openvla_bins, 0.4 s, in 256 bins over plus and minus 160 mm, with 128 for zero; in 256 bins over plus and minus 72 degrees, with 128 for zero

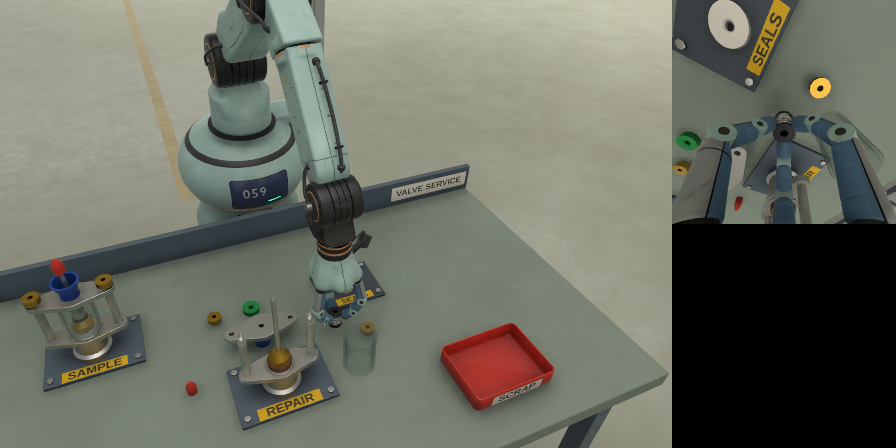R -2 163 945, 0 79 61, 38 56 -74, 20, tips 0 -19 145, 16 9 146, -15 9 145. Base. Camera 1566, 0 -79 -61

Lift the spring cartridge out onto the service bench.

128 141 139 128 128 128 10 128 126 129 130 129 129 125 129 130 128 128 128
